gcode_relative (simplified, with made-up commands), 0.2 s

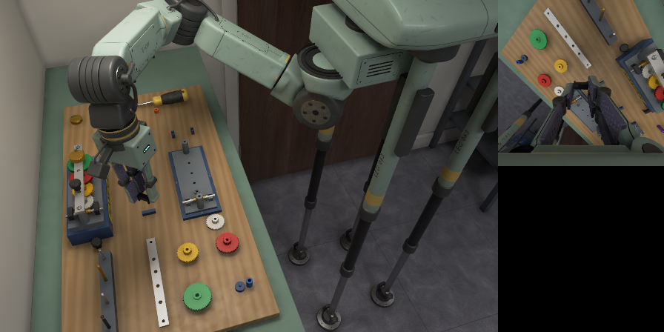R 659 137 181, -7 7 -99, 74 -66 -10, 24. Base. Camera 634 658 791, -22 -63 -74, -95 33 1

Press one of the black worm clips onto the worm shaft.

G91 G1 X-47.3 Y-22.5 Z-6.2 A0.9 B1.1 C-17.0 S11.6
